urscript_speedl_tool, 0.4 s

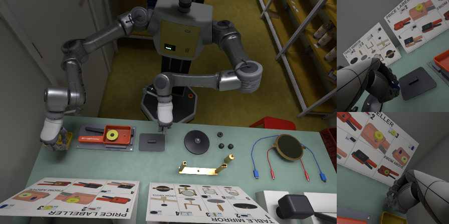R -398 808 285, -2 100 -8, -29 -8 -95, 5, tips 17 38 134, 27 60 136, 7 58 135, -11 47 60. L 37 809 384, 3 100 -8, -13 8 99, 9, tips 16 -36 134, 26 -59 135, 7 -62 135, -11 -46 60. Base. Camera 1731, 7 86 51, 100 -8 0

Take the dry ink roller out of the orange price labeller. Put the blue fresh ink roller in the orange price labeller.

speedl(in_tool([0.000, 0.000, 0.000, 0.00, 0.00, 0.00]), a=5) # right
rq_move(254) # right
set_thumb([0.000, 0.000, 0.000]) # right
set_index([0.000, 0.000, 0.000]) # right
set_middle([0.000, 0.000, 0.000]) # right
set_ring([0.000, 0.000, 0.000]) # right
speedl(in_tool([0.229, 0.016, 0.000, 0.00, 0.04, 0.61]), a=5) # left
rq_move(255) # left
set_thumb([0.000, 0.000, 0.000]) # left
set_index([0.000, 0.000, 0.000]) # left
set_middle([0.000, 0.000, 0.000]) # left
set_ring([0.000, 0.000, 0.000]) # left
set_base([0.000, 0.000, 0.000])
